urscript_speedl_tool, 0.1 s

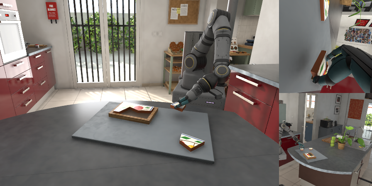R 179 332 750, -57 71 42, -62 -4 -79, 31, tips 13 9 104, 13 69 105, 6 36 54. Base. Camera 401, 0 35 94, 100 -1 0

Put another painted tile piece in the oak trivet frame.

speedl(in_tool([-0.043, 0.032, 0.021, -0.48, 0.02, -0.48]), a=5)
rq_move(203)
set_thumb([0.000, 0.000, 0.000])
set_index([0.000, 0.000, 0.000])
set_middle([0.000, 0.000, 0.000])
set_base([0.000, 0.000, 0.00])
